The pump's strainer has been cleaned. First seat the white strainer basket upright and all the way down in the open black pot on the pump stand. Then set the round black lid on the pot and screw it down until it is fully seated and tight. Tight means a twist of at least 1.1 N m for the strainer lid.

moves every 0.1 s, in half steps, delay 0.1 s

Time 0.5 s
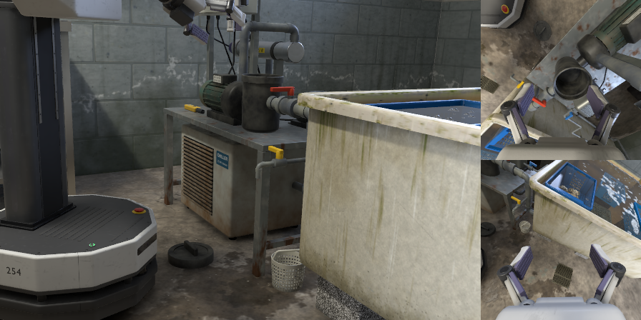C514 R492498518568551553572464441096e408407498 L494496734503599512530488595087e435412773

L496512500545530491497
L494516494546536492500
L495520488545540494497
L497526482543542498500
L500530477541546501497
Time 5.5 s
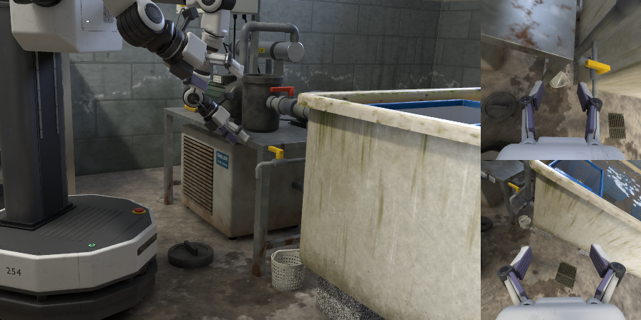C514 R492524518568551553572464441096e409432498 L501587669570569520554469422060e480472648

R498544503e503550502 L500544500e498546499
R497546501e504552500 L500546500e500548500
R497550501e508554502 L499552502e501552503
R499546502e508550502 L499548502e502550501
R499542502e505548503 L499544502e500546500
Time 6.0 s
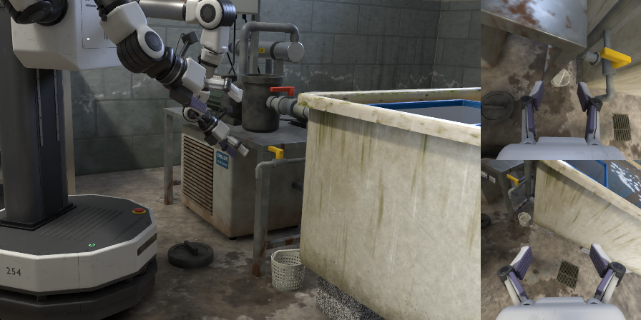C514 R492538518568550553572464441096e409446498 L501600669570569520554469422060e480486648

R499544502e505550503 L499546502e500546500
R499544502e503550502 L499546502e500548500
R499546502e506552501 L499548502e500548500
R499548502e506552501 L500548500e500550500
R499546502e506550501 L497546501e500548500
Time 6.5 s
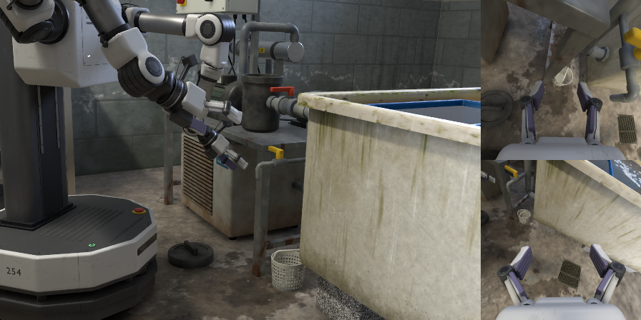C514 R492549518568551553572464441096e409458498 L501611669570569520554469422060e480498648

R499546502e506550501 L499546502e500548500
R499546502e506550501 L499548502e500548500
R499546502e506550501 L500548500e500550500
R499542502e503548502 L500546500e500546500
R499544502e503550502 L500546500e500546500
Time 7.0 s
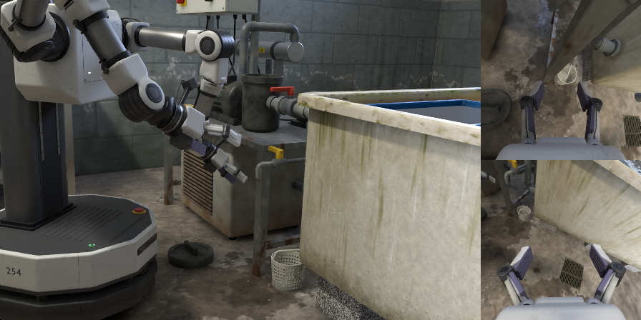C514 R492561518568551553572464441096e409469498 L501623669570569520554469422060e480509648

R496548502e504552500 L499548502e502550501
R499546502e506550501 L499546502e500548500
R499544502e504548500 L499544502e500546500
R499544502e503550502 L499546502e500548500
R499546502e504552500 L499550502e500550500
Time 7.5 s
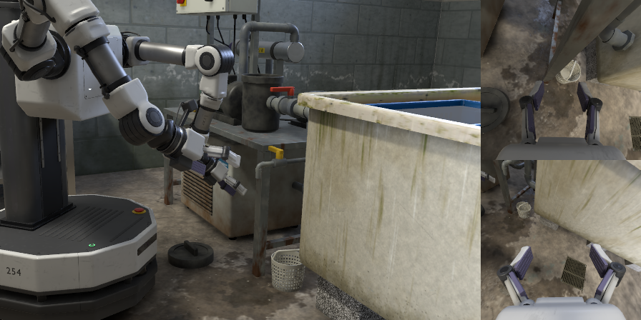C514 R492572518568551553572464441096e409481498 L501634669570569520554469422060e480521648

R499548502e504552500 L500550500e500552500
R499544502e503550502 L500546500e500548500
R499540502e502548501 L500540500e499542497
R499532502e497542501 L499534502e499536497
R499524502e500532500 L499526502e499526497
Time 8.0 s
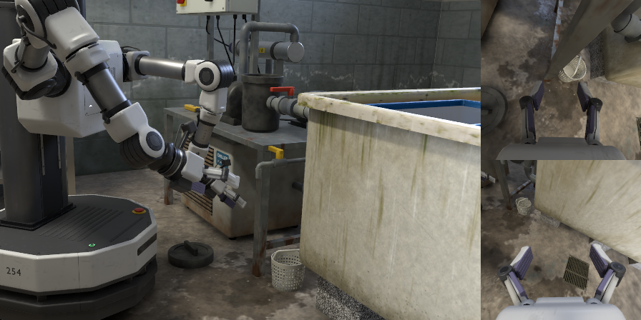C514 R492583518568551553572464441096e409492498 L501645669570569520554469422060e480532647

R497514501e502520501 L500516500
L500508500
R499502502
hold
R499500502
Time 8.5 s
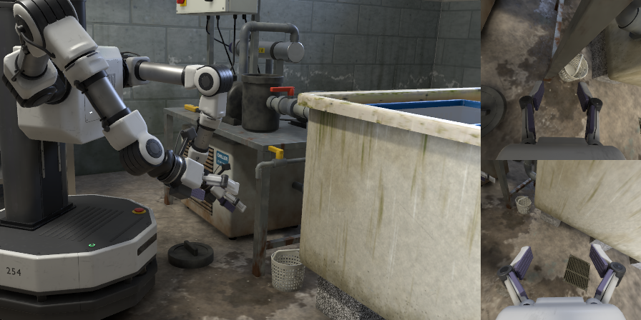C514 R492585518568551553572464441096e408495498 L501647669570569520554469422060e480534647

hold
hold
L505508491502504501500
L513518482503508502500
L527532465508516502500
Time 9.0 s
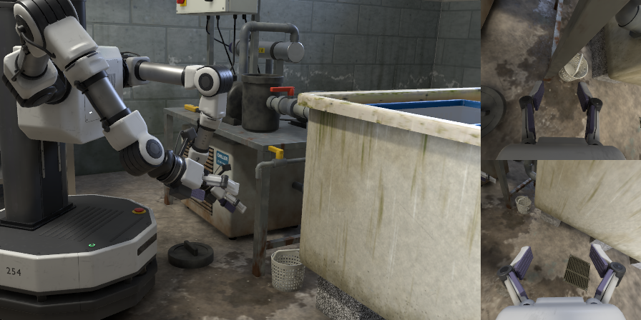C514 R492585518568551553572464441096e408495498 L503649667570569519552470420060e480535647

L542542453514522504500
L560552440521526503500
L573558439527530502500
L585556450534530501500
L590552469537528501500
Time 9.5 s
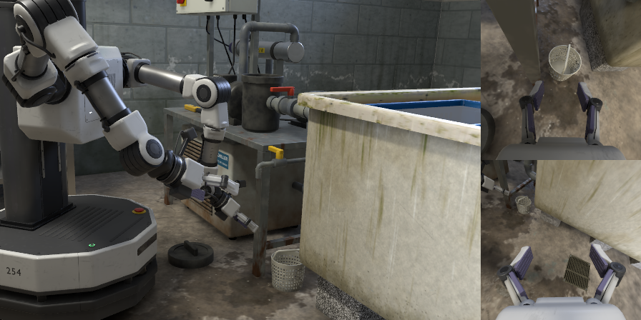C514 R492585518568551553572464441096e408495498 L515660656572568517536485408060e479543646

L591550491536522502500
L585548508531516502500
L573544517522512501500
L558538520512508500500
L540528519
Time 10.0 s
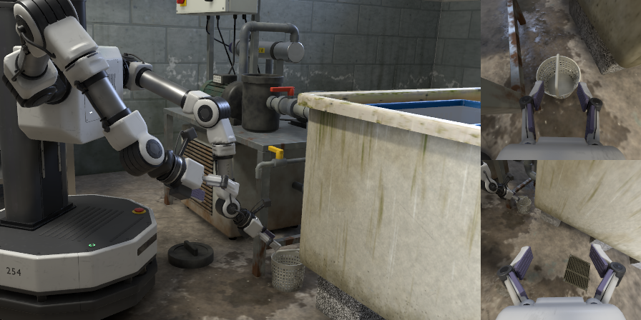C514 R492585518568551553572464441096e408495498 L537673656573564524522511403060e479563655

L526518515
L513508510
hold
L500500500500500500500
hold
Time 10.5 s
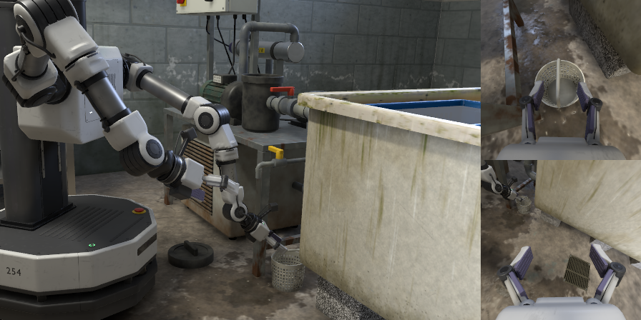C514 R492585518568551553572464441096e408495498 L540676657574563523521511403060e478566658

hold
hold
hold
hold
L498498499
